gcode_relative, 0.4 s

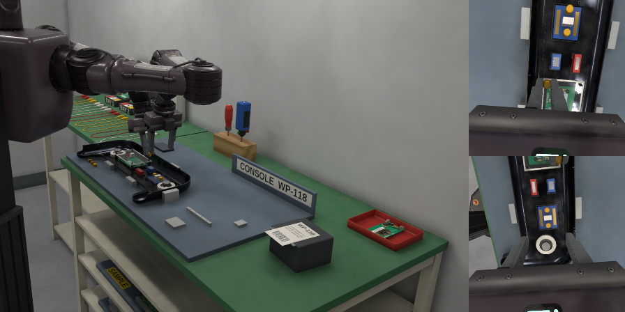R 333 -301 145, 10 14 -98, 81 -58 0, 62. L 445 -202 79, -15 -21 -97, -81 58 0, 12. Base. Camera -1024 -943 664, 90 26 -34, 29 -95 4

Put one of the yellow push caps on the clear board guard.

T2 G91 G1 X0.2 Y-0.4 Z-5.8 A0.0 B0.0 C0.0 S0.0
